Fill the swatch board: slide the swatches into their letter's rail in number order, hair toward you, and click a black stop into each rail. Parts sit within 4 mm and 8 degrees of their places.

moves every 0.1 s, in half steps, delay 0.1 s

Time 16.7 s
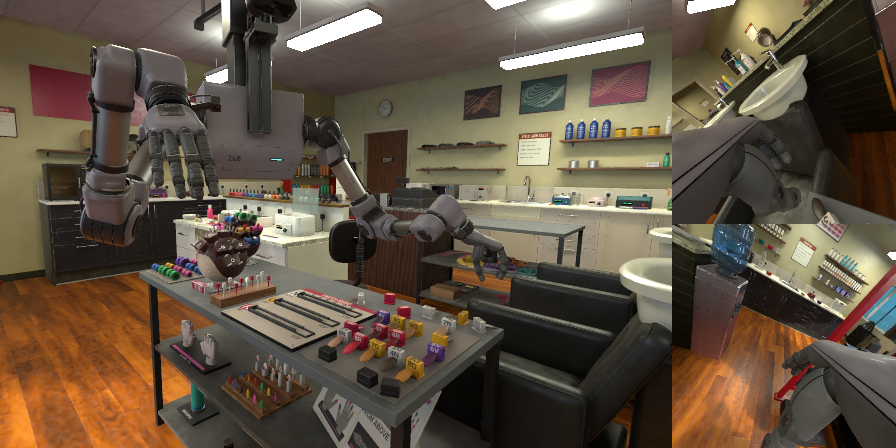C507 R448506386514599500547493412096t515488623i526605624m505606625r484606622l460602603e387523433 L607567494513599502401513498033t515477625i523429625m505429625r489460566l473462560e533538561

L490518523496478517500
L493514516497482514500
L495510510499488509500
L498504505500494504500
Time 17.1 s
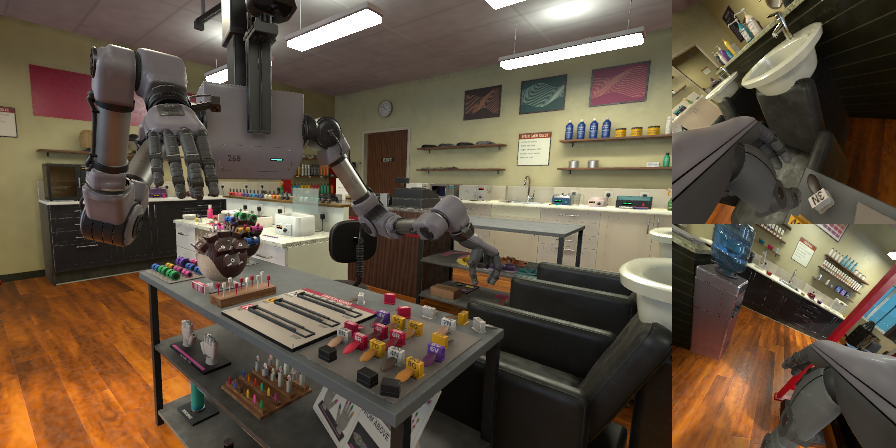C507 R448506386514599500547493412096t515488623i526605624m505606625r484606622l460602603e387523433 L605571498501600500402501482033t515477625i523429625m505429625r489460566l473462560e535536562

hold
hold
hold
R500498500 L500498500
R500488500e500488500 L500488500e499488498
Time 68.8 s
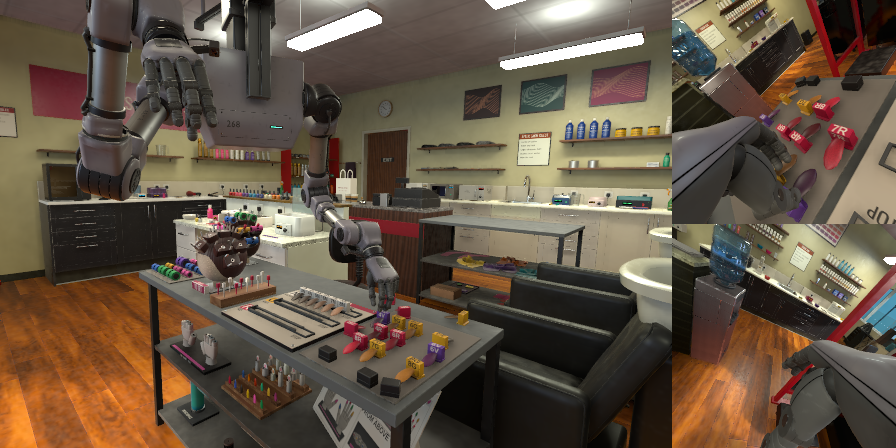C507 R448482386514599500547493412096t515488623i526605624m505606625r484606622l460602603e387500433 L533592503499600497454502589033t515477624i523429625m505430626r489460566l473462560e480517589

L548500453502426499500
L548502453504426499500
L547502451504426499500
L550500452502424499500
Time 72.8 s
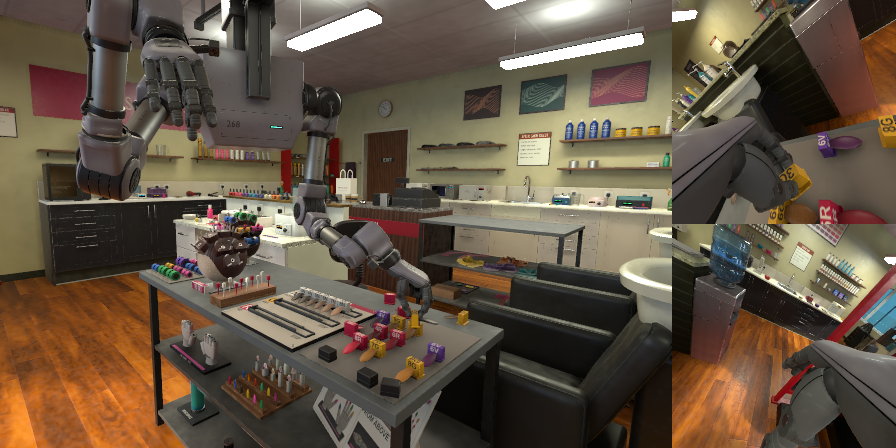C507 R448482386514599500547493412096t515488623i526605624m505606625r484606622l460602603e387500433 L551586475510599502405509531011t515468624i521441626m505443626r488459558l473461554e479528546

L447500523498574494500r500499499l500499498
L444502526498574494500
L441502530497574497500
L440502532497574497500r500499499l500499499
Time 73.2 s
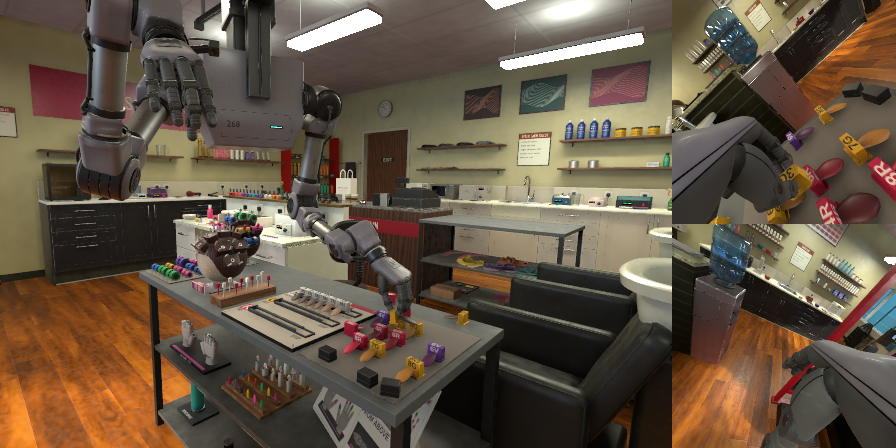C507 R448482386514599500547493412096t515488623i526605624m505606625r484606622l460602603e387500433 L539586480513599495436513576011t515468624i521442626m505443626r488458557l472460552e472525563

L440502532494574496500
L435502536493576498500
L432502540494576500500
L432502540494576500500
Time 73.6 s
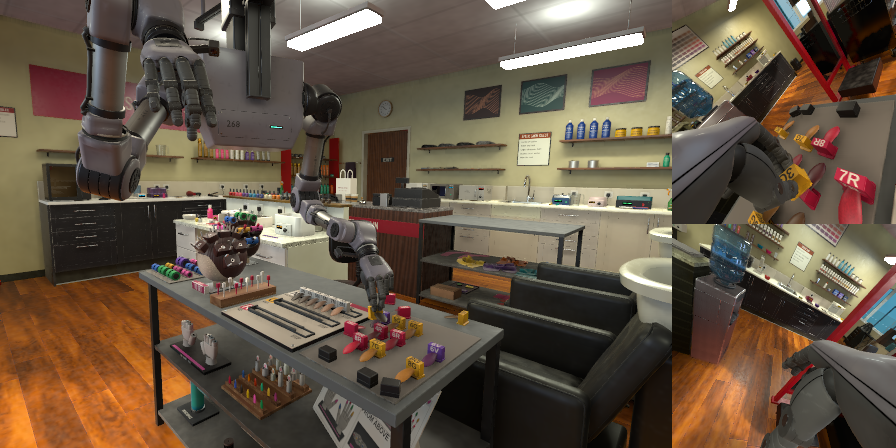C507 R448482386514599500547493412096t515488623i526605624m505606625r484606622l460602603e387500433 L525586487511598484486517597011t515468624i521442625m505443626r488457556l472459551e473520579

L428502541494576500500
L427502544494578502500
L427504544495576504500
L434514539493568505500
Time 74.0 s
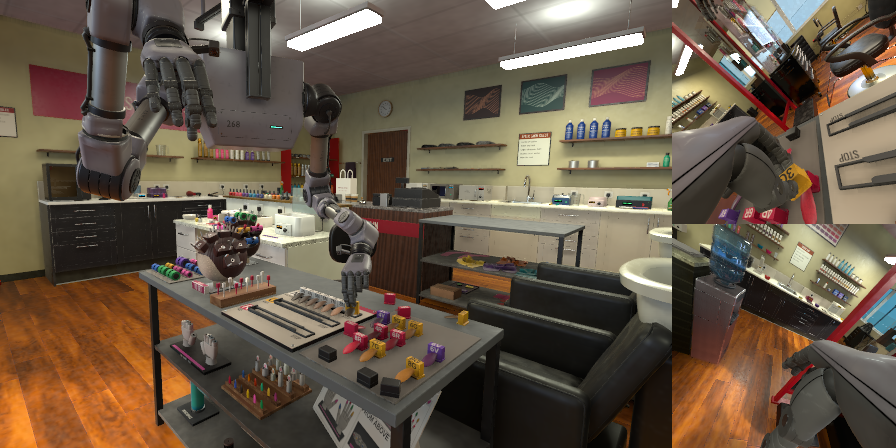C507 R448483386514599500547493412096t515488623i526605624m505606625r484606622l460602603e387500433 L510586496502597477540521589011t515468624i521442625m505443626r488457556l472459551e483515592

L442526534495558504500
L458532525498544505500
L476530516500526504500
L488522509
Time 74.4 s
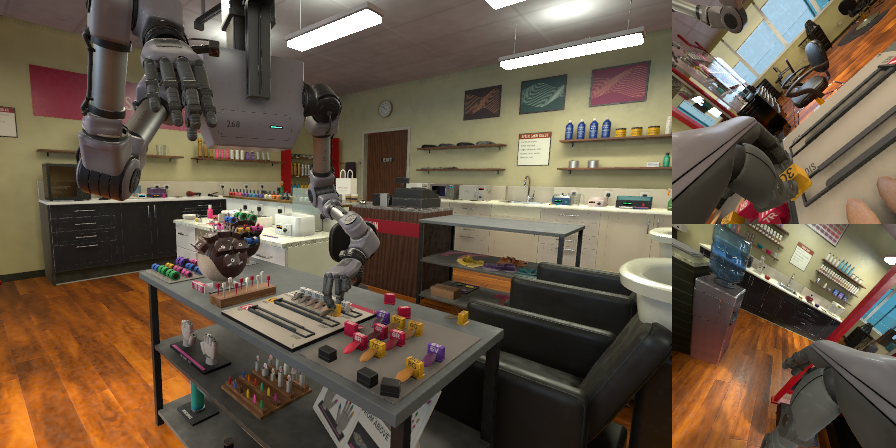C507 R448482386514599500547493412096t515488623i526605624m505606625r484606622l460602603e387500433 L499591502491596475569524568011t515468624i521442625m505443626r488457556l472459551e488515593

L494510502501504502500
L498504501
hold
L500500500501500502500
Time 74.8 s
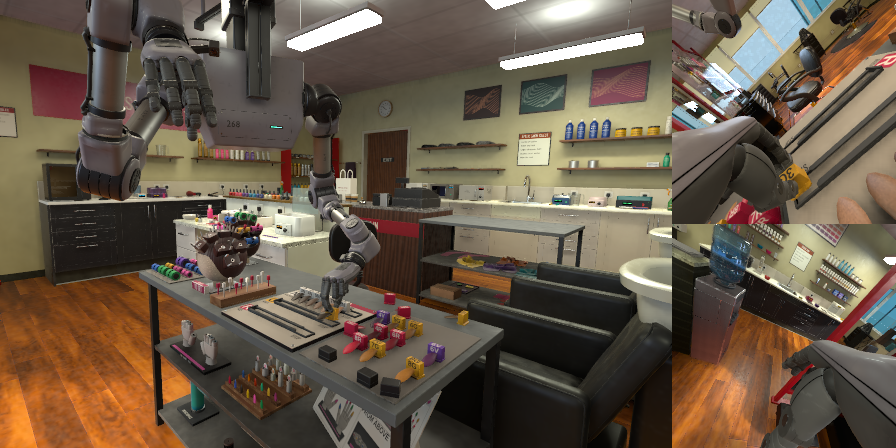C507 R448482386514599500547493412096t515488623i526605624m505606625r484606622l460602603e387500433 L498593503490596475571525566011t515468624i521442625m505443626r488457556l472459551e488516591

L500500500
hold
L500502500499500498500
L498508501497506493500
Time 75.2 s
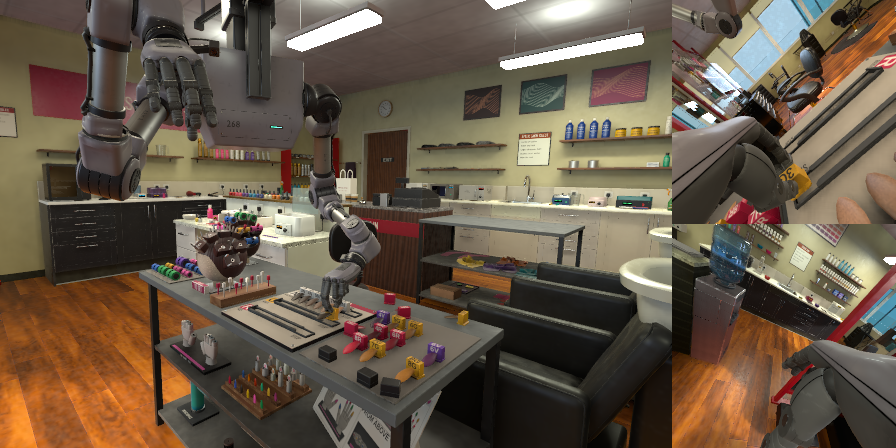C507 R448482386514599500547493412096t515488623i526605624m505606625r484606622l460602603e387500433 L498593503489596475571525566011t515468624i521442625m505443626r488457556l472459551e488516591

L494514502494510490500
L497510508495508493500
L500504511501504497500
L501504502513500495500
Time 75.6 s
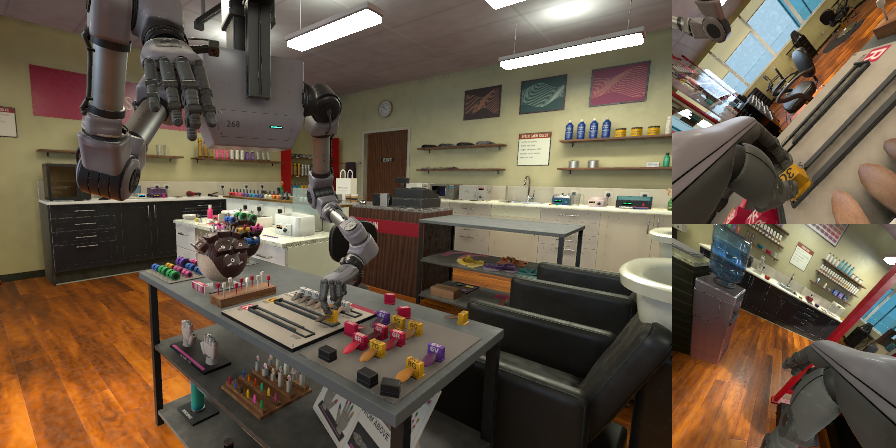C507 R448482386514599500547493412096t515488623i526605624m505606625r484606622l460602603e387500433 L497595504493596473576523561011t516468624i521441626m505443626r488457556l472459551e487516591

L497506493527498492500
L494508490533498491500
L492508490532498489500
L487504501521498494500
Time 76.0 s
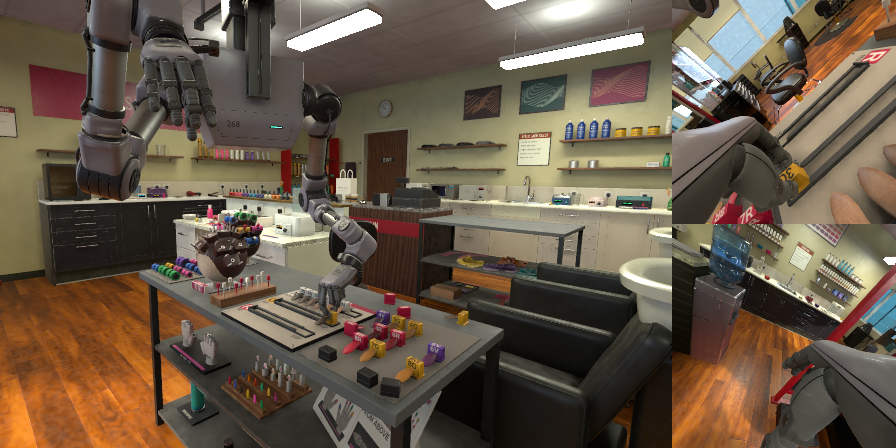C507 R448482386514599500547493412096t515488623i526605624m505606625r484606622l460602603e387500433 L497596502498600491576508564011t515468624i521442625m505443625r488457556l472459551e480519584

L482502514
L477502524
L474502526
L475502525
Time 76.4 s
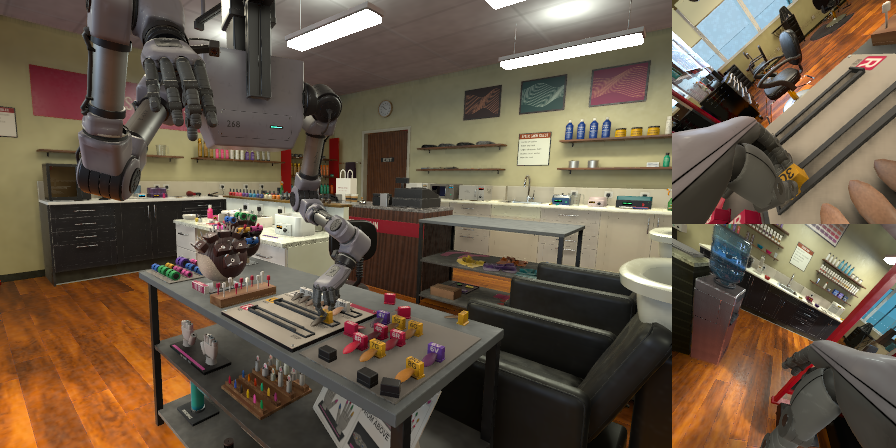C507 R448482386514599500547493412096t515488623i526605624m505606625r484606622l460602603e387500433 L493597505500600497576502565011t515468624i521442625m505443626r488457556l472459551e472520581

L480502521
L489502511
hold
hold
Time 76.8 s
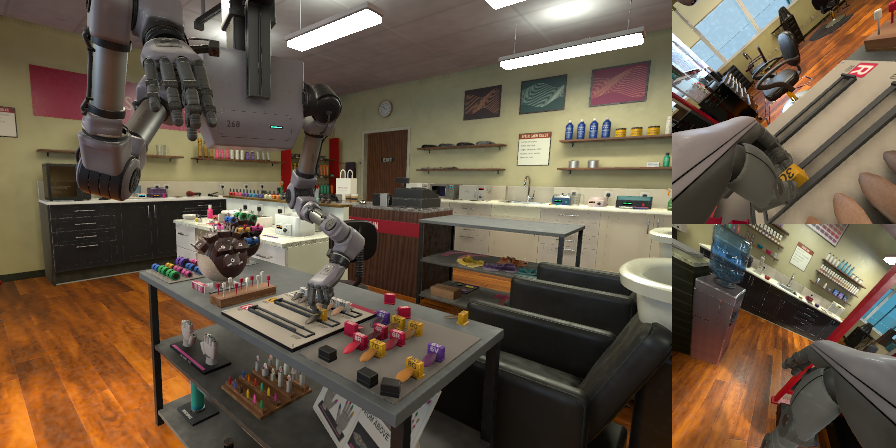C507 R448482386514599500547493412096t515488623i526605624m505606625r484606622l460602603e387500433 L489597509500600497576502565011t515468624i521442625m505443625r488457556l472459551e468517584

hold
L500500500t500489497i500505498m500505498
L500498500t500499500i500501500m500501500
L502490499t500501500i500499500m500499500
L506480500500498500500
L526476500500490500500t500500499i500499499m500499499
L550478502500478500500t500501500i500499500
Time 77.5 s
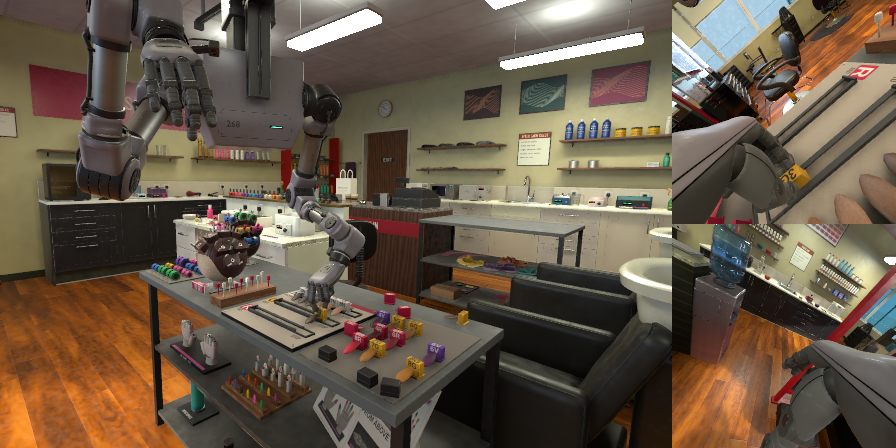C507 R448482386514599500547493412096t515488623i526605624m505606625r484606622l460602603e387500433 L490595509500600497575502566015t515470625i522440626m505441626r488457556l472459551e468517584

L581488503500466500500t500505500i501494500m500495500r500500501l500500501
L600496503500456500500t500508500i501491500m500491500r500501505l500501504
L611500503500450500500t500507500i501491500m500490500r500503506l501503505
L611500503500450500500t500503500r500502507l501502506
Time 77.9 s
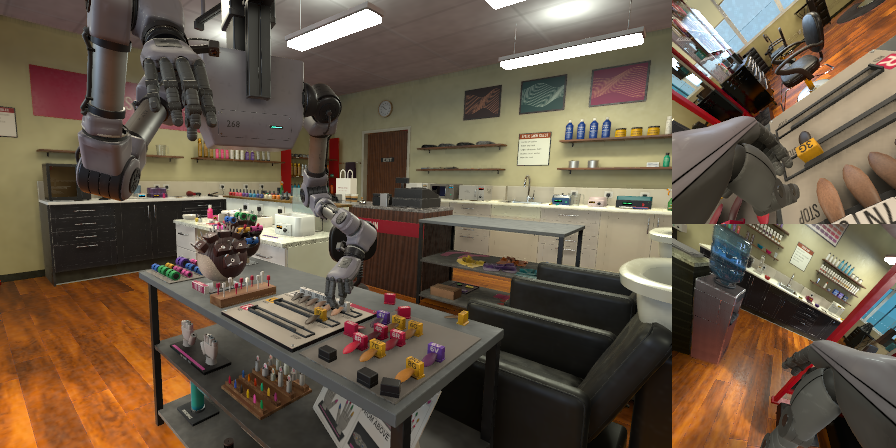C507 R448482386514599500547493412096t515488623i526605624m505606625r484606622l460602603e387500433 L505592509500600498558501582023t515474624i522435625m505436626r488458557l472460552e483515593

L611500503500450500500r500501505
L610500502499450498500r500500504l500500503
L615500502501448497500
L613500503501448497500
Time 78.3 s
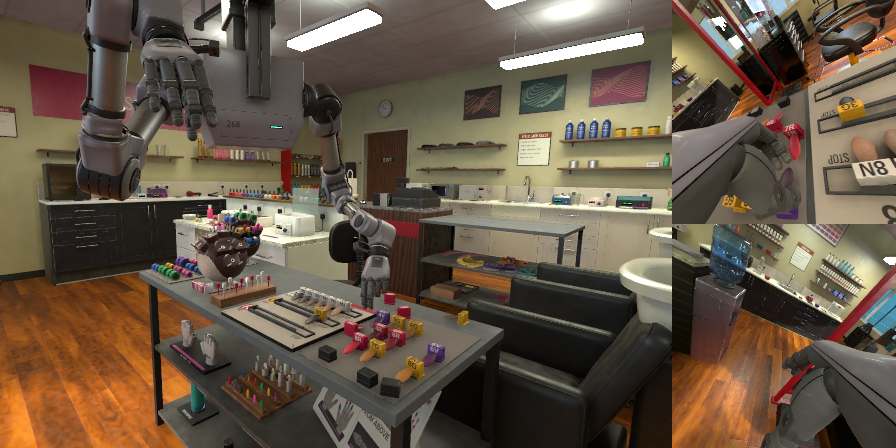C507 R448482386514599500547493412096t515488623i526605624m505606625r484606622l460602603e387500433 L529592510501600499524501597032t515477624i523430625m505430625r489460565l473462558e502510598

L611500503500450500500
L611500503500450500500
L615500502499448498500l500500501
L611502503501448497500
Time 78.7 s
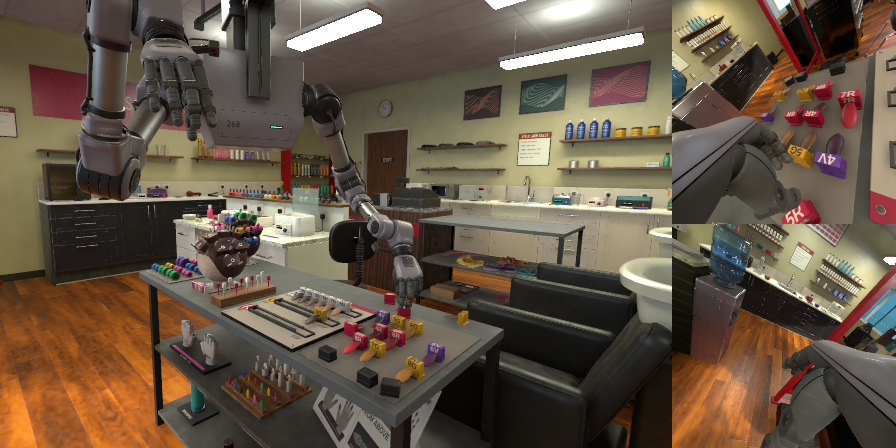C507 R448482386514599500547493412096t515488623i526605624m505606625r484606622l460602603e387500433 L554591511500600500486500599032t515477624i523429625m505430625r489460566l473462559e514507597

L611502503502450499500
L613500503500450500500
L611500503499450498500
L605502504501452497500
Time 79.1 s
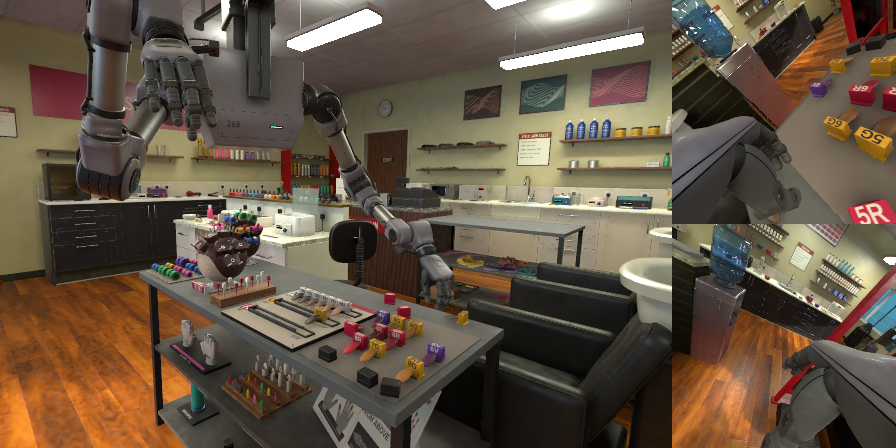C507 R448482386514599500547493412096t515488623i526605624m505606625r484606622l460602603e387500433 L578591511499600500451500587032t515477624i523429625m505430625r489460566l473462560e522508591

L585508503502460499500
L563512501502472499500
L535518501501482497500
L513520501
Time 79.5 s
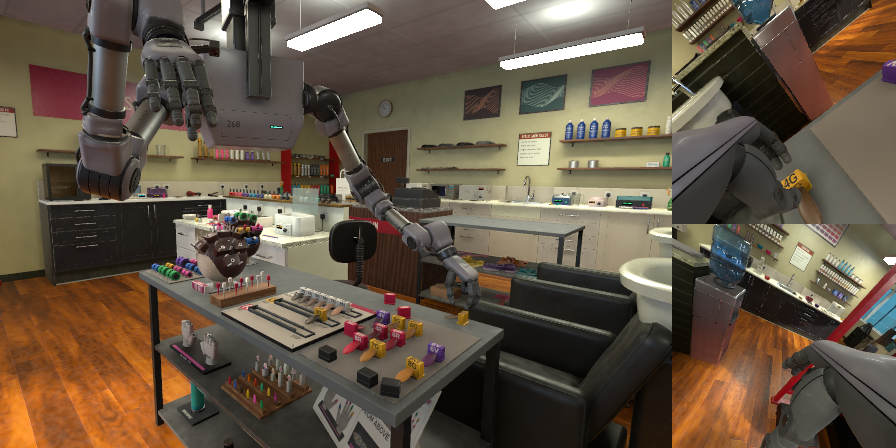C507 R448482386514599500547493412096t515488623i526605624m505606625r484606622l460602603e387500433 L596592512499600500428499570032t515477624i523429625m505430625r489460566l473462560e527511582

L503516501
L502508499
hold
hold
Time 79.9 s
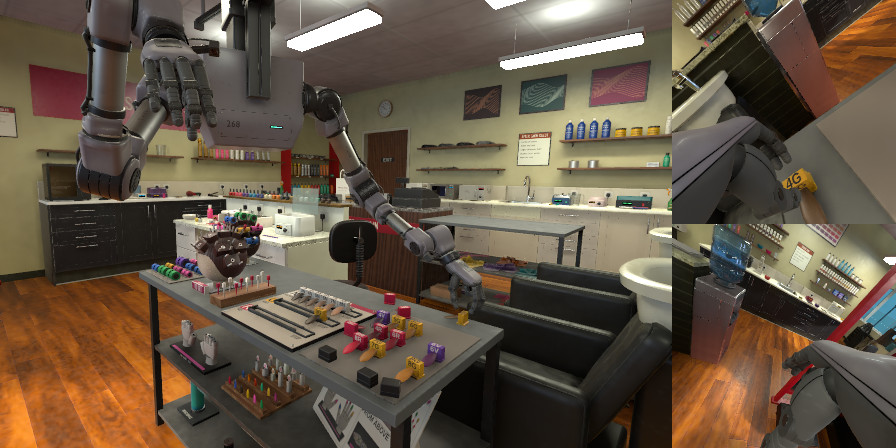C507 R448482386514599500547493412096t515488623i526605624m505606625r484606622l460602603e387500433 L598595512500600500426500567032t515477624i523429625m505430625r489460566l473462560e527513579

hold
L501514502t500496500i500504500m500504500
L502526499t500495500i499505500m500505500
L501524497t500495500i499505500m500505500
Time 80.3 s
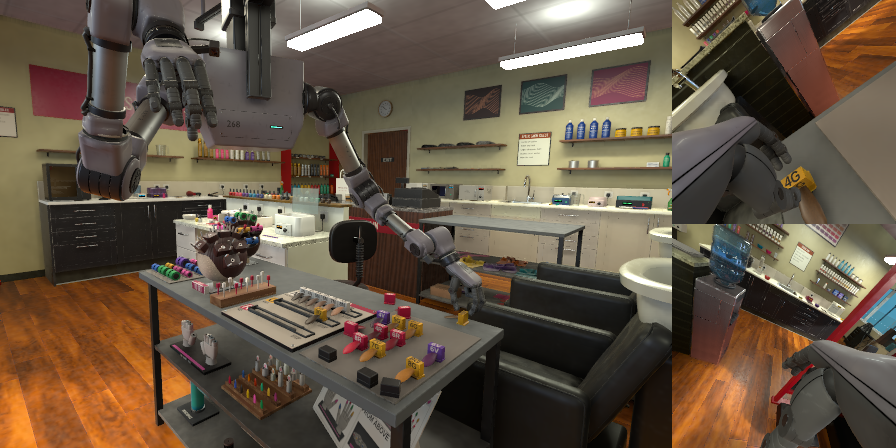C507 R448482386514599500547493412096t515488623i526605624m505606625r484606622l460602603e387500433 L598598512500600500426500567029t515475624i522431626m505432625r489460566l473462560e526513578

L501512497t500495500i499506500m500505500
L501506502t500496500i499506500m500505500
Lt500496500i499506500m500505500
Lt500496500i499506500m500506500
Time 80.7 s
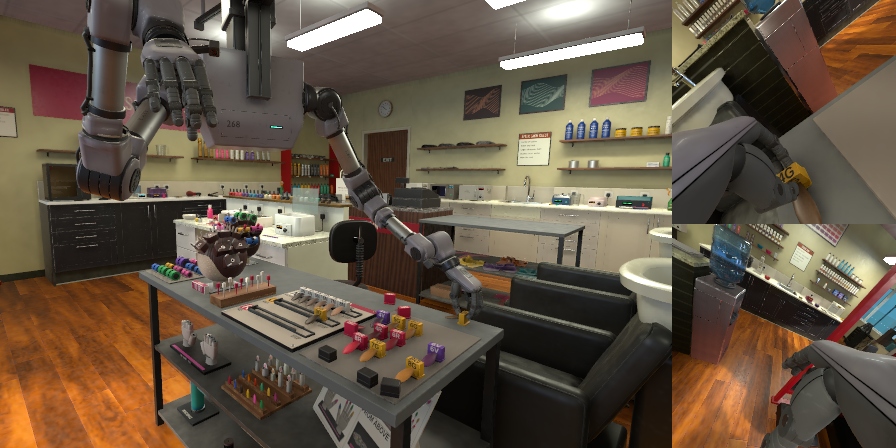C507 R448482386514599500547493412096t515488623i526605624m505606625r484606622l460602603e387500433 L598600512500600500426500567016t515470624i522438626m505438626r489460566l473462560e526515575

Lt499500500m500506500
Lt500496499i500503499m500502499
L498494501t501487496i500505497m500504497r500500498l500500498
L500464500t502479493i499508497m500506496r500500497
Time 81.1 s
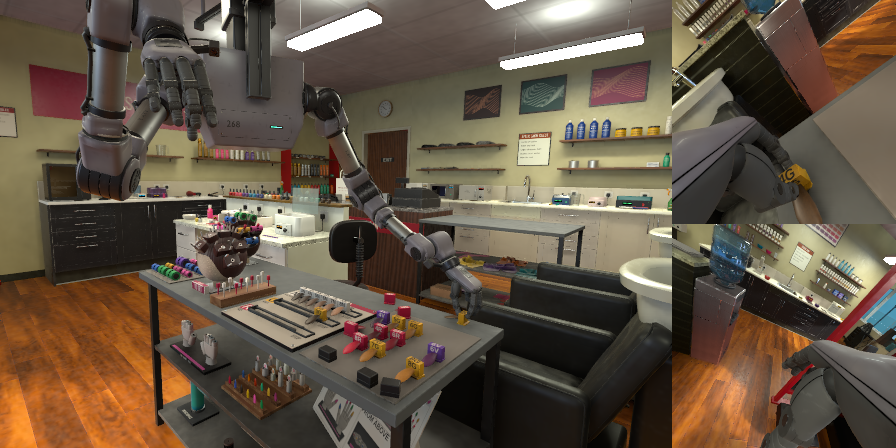C507 R448482386514599500547493412096t515488623i526605624m505606625r484606622l460602603e387500433 L598600512500600500426500567014t515470625i521442626m505441626r489460566l473462560e526515575

L501436502t502478493i499509497m500508496l500500497
L503430501i499511496m500509496r500500497
L500446500r500500497l500500498
L499468498499502503500t502481493l500500498
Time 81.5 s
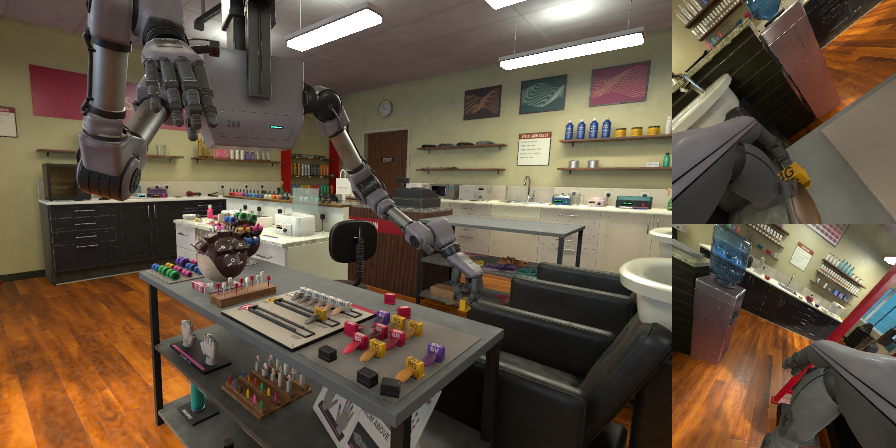C507 R448483386514599500547493412096t515488623i526605624m505606625r484606622l460602603e387500433 L599588512501600500426500567011t515467624i521441626m505441625r489460562l473462557e529509583

Lr500500497l500500498
L500500500500500500500
Lr500499497l500499498
hold
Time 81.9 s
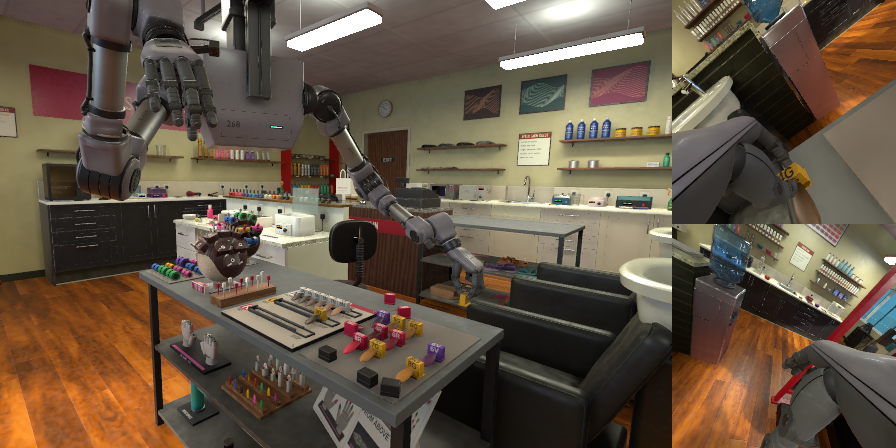C507 R448482386514599500547493412096t515488623i526605624m505606625r484606622l460602603e387500433 L598585512500600500426500568011t515467624i521441625m505441625r489460559l473462555e531507586

hold
Lt503481493r500499499l500499498 B502495504
B505485510
B510475516
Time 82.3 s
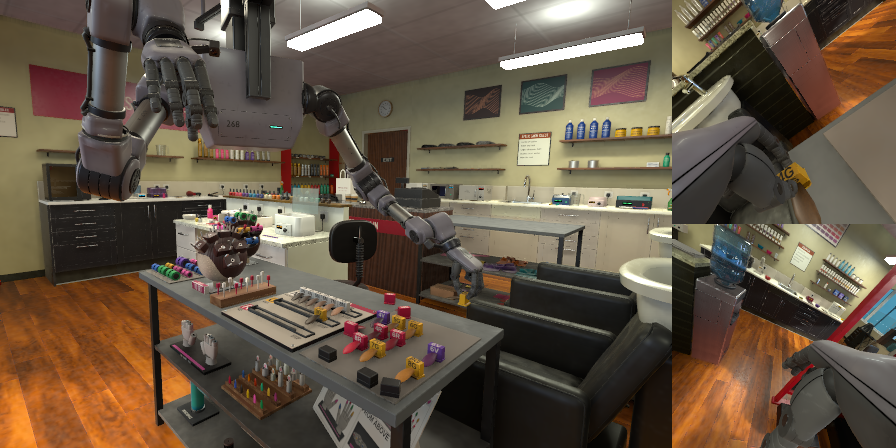C507 R448483386514599500548493412096t515488623i526605624m505606625r484606622l460602603e387500432 L598585513500600500426500567011t515467624i521441625m505441625r488458557l472461552e530507585

Lr500499499l500499499 B515465522
B519457528
B522450533
B524445536
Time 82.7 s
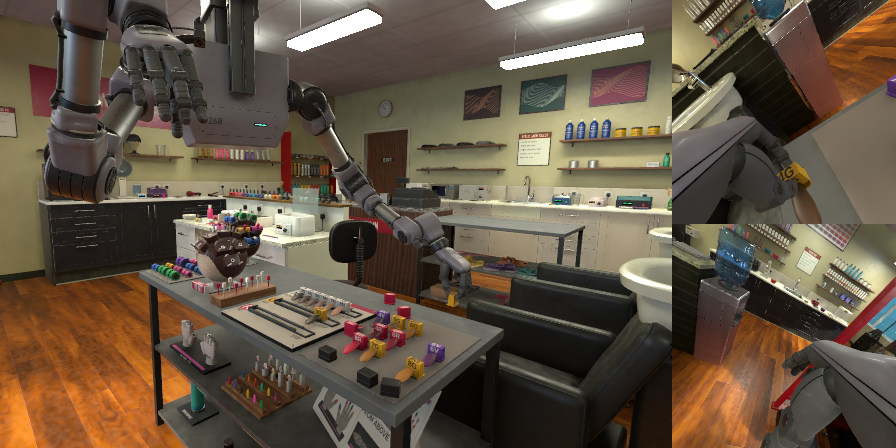C507 R447482373513599501554493416096t515488623i526605624m505606625r484606622l460602603e383500417 L587585511500600500421500561011t515467624i521441625m505441625r488457556l472460551e516507580

B526440539
B526440539
B526440539
B526442538
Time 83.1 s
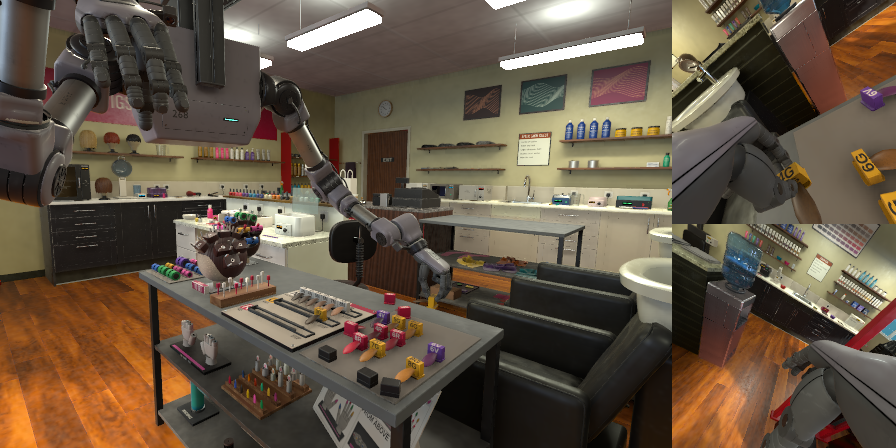C507 R448482354513599502563493423096t515488623i526605624m505606625r484606622l460602603e379500391 L571586506500600500414500552011t515467624i521441625m505441625r488457556l472459551e493507567

B525445537
B522451532
B518458528
B514466522
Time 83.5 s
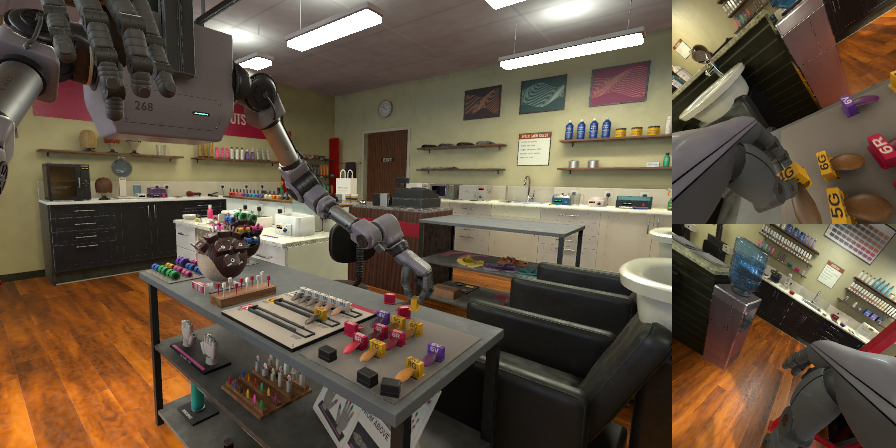C507 R451482336513599504571493430096t515488623i526605624m505606625r484606622l460602603e379500365 L557586501500600500409500543011t515467624i521441625m505441625r488457556l472459551e473507553

B510475516
B506485510
hold
hold
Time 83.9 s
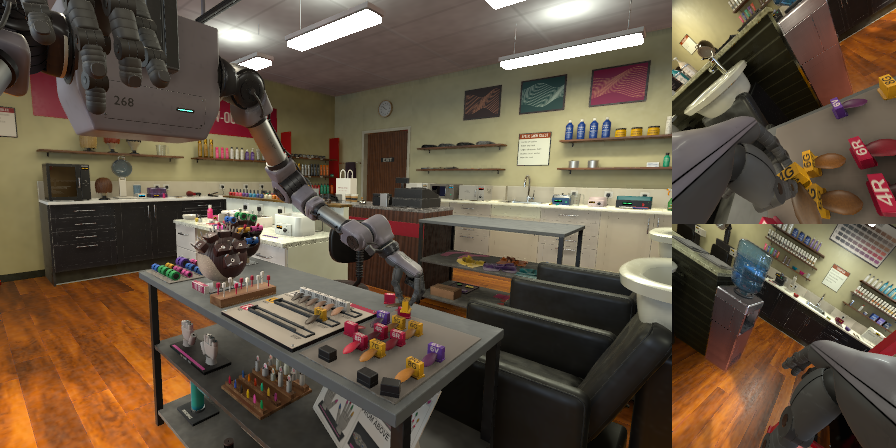C507 R453482329513599504574493433096t515488623i526605624m505606625r484606622l460602603e379500353 L551586498500600500408500539011t515467624i521441625m505441625r488457556l472459551e463507545

hold
L499500498
hold
hold
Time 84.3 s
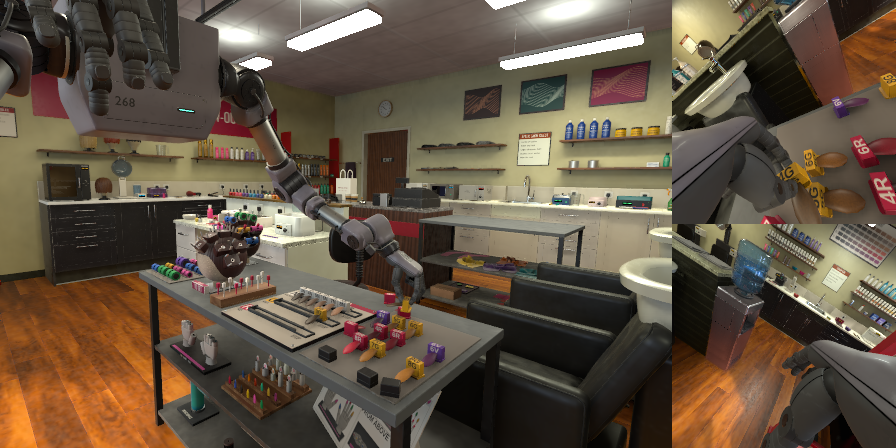C507 R453482330513599504574493433096t515488623i526605624m505606625r484606622l460602603e380500353 L552586499500600500408500539011t515467624i521441625m505441625r488457556l472459551e463507546

L498494501
L494490500500496500500
L475492503500484504500
L452496504498470507500
L425500506495454509500
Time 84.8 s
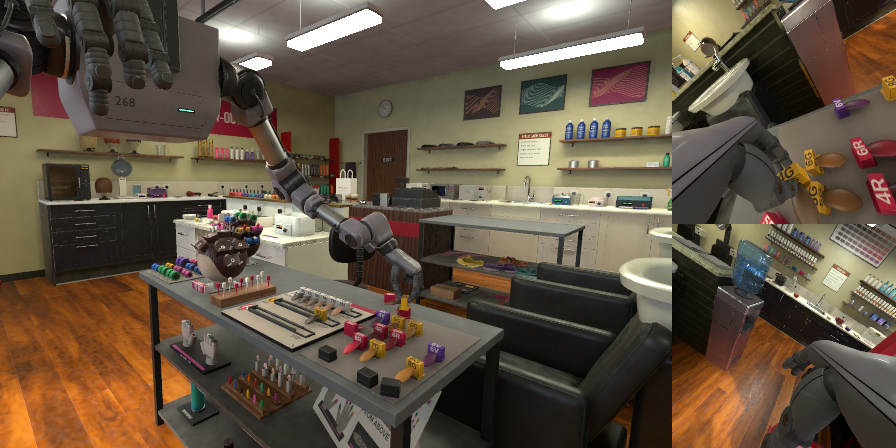C507 R453482330513599504574493433096t515488623i526605624m505606625r484606622l460602603e380500353 L550584499499600500406499534011t515467624i521441625m505441625r488457556l472459551e462506547

L403500506494442511500
L392500508492434512500
L392500510491432510500
L390504511489430511500
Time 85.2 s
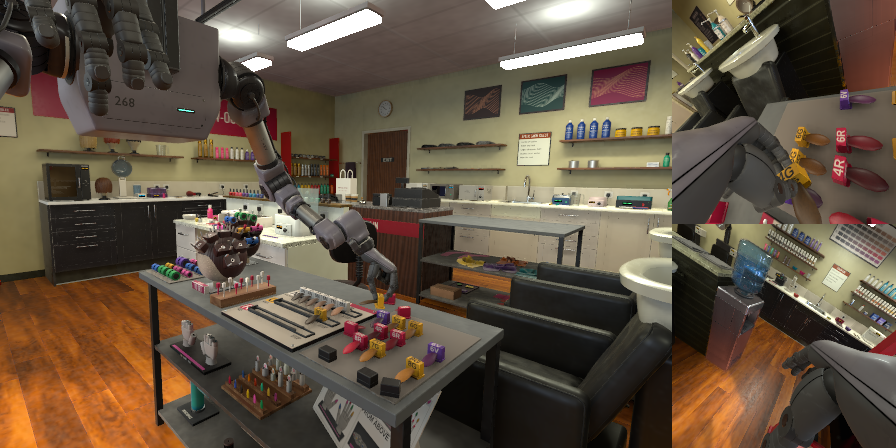C507 R453482330513599504574493433096t515488623i526605624m505606625r484606622l460602603e379500353 L530584501493600494400493495011t515467624i521441625m505441625r488457556l472459551e449506551

L392512508488434509500
L402524507490440506500
L412536507490448506500
L438538505491462506500
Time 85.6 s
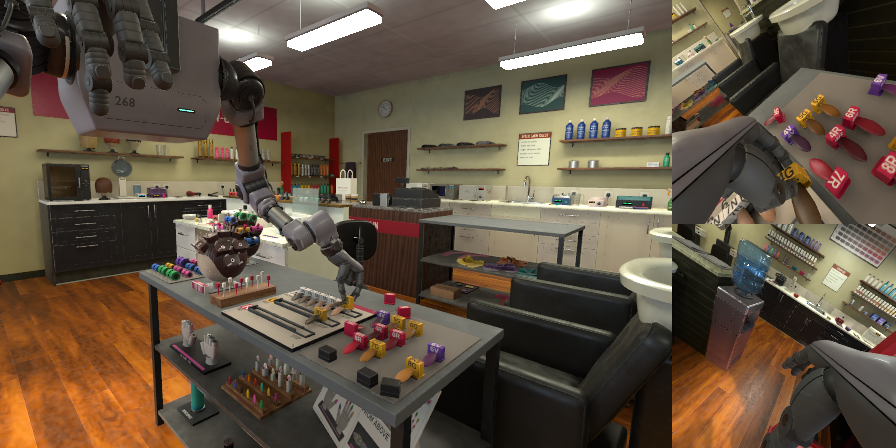C507 R453482330513599504574493433096t515488623i526605624m505606625r484606622l460602603e380500353 L508586502493598482415485449011t515467624i521441625m505441625r488457556l472459551e429509548

L465530503494478502500
L486520501498490501500
L494512500
hold
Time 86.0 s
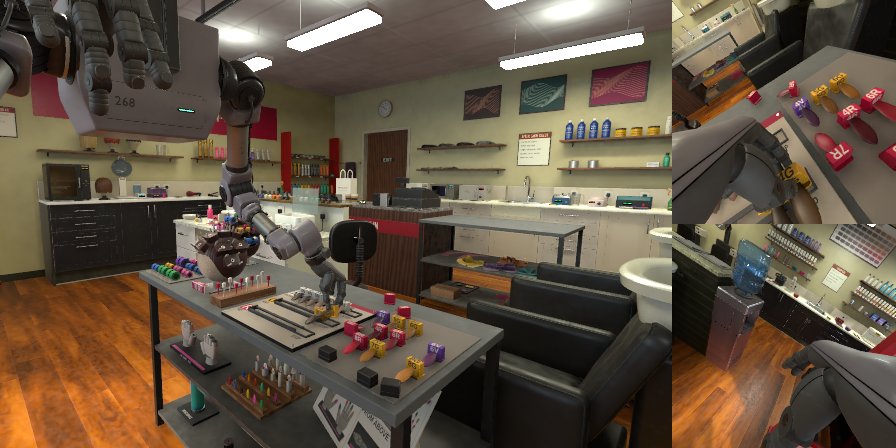C507 R453482330513599504574493433096t515488623i526605624m505606625r484606622l460602603e380500353 L498592503495597477427481434011t515467624i521441625m505441625r488457556l472459551e420511543

hold
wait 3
L502500499
hold
hold
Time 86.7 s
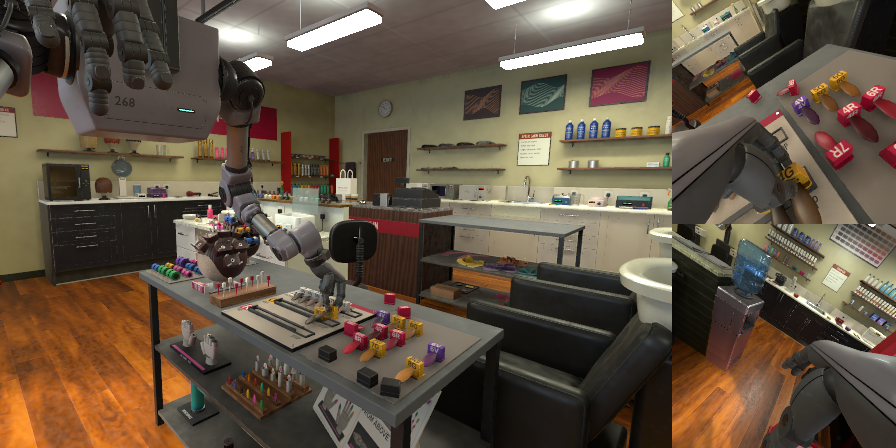C507 R453482330513599504574493433096t515488623i526605624m505606625r484606622l460602603e380500353 L498593503495597477427481434011t515467624i521441625m505441625r488457556l472459551e420512543

hold
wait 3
L500510500501498502500
L498520501501496504500
L500516504
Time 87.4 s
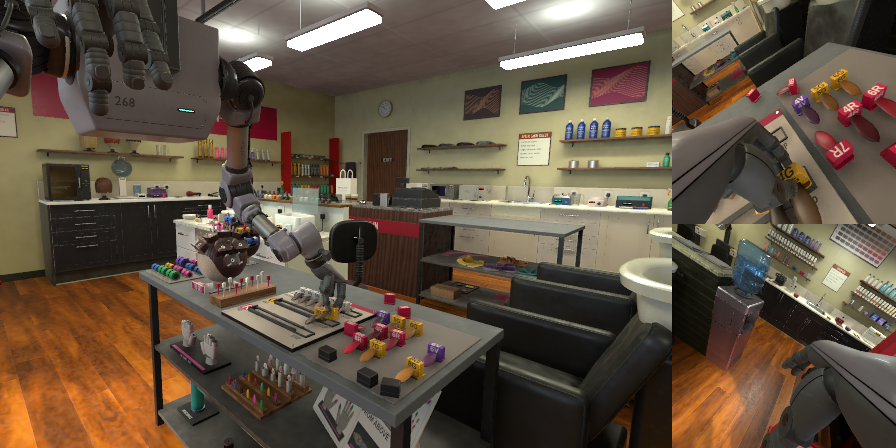C507 R453482330513599504574493433096t515488623i526605624m505606625r484606622l460602603e380500353 L498594503495597477428480434011t515467624i521441625m505441625r488457556l472459551e420512542

L500508511502498499500
L498504505513498495500
L495506493527498492500
L495508487533498491500
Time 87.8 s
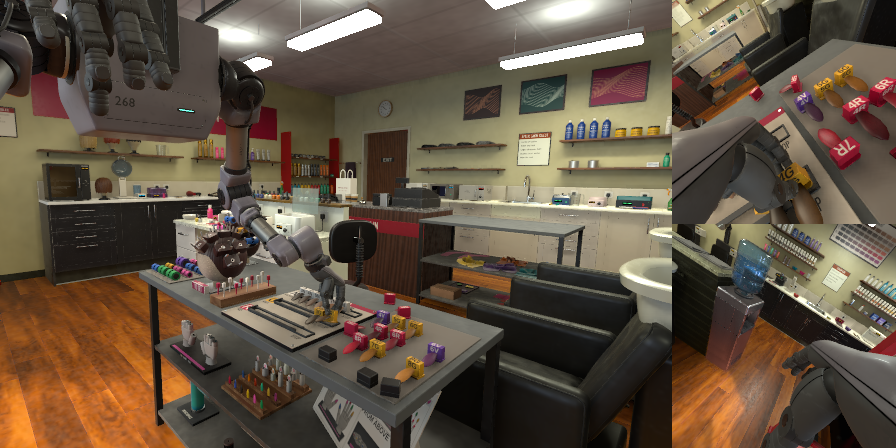C507 R453483330513599504574493433096t515488623i526605624m505606625r484606622l460602603e380500353 L498596504496599483429486431011t516468624i521442625m505442625r488457556l472459551e420514540

L494506490533498491500
L487504501521500494500
L479504513
L475502523
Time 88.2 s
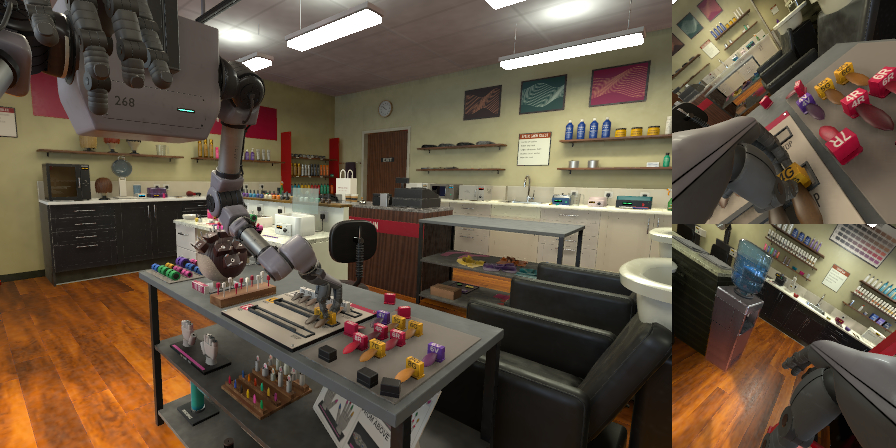C507 R453482330513599504574493433096t515488623i526605624m505606625r484606622l460602603e380500353 L496597503502600502429502430011t516468624i521441625m505442625r488457556l472459551e415519528

L473502524
L475502523
L479500519
L487500511
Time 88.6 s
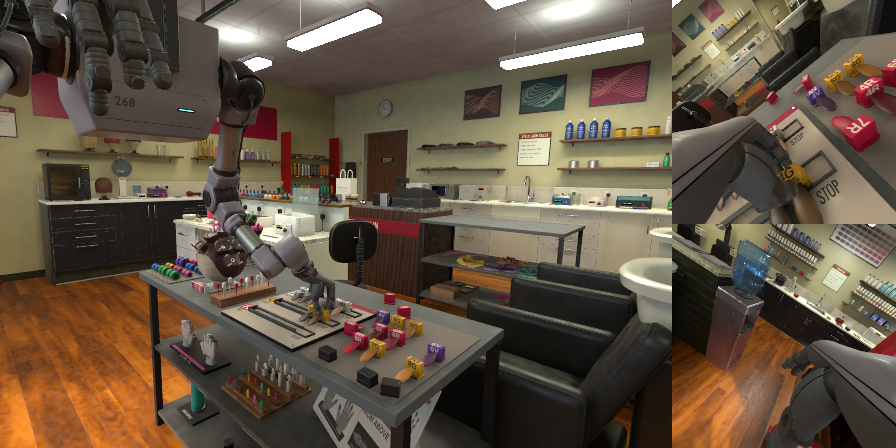C507 R453482330513599504574493433096t515488623i526605624m505606625r484606622l460602603e380500353 L491597508502600502429503430011t516468624i521441625m505442625r488457556l472459551e411516531

hold
hold
Lt501485495i499508497m500506497
L500498500t500495499i500503499m500502499
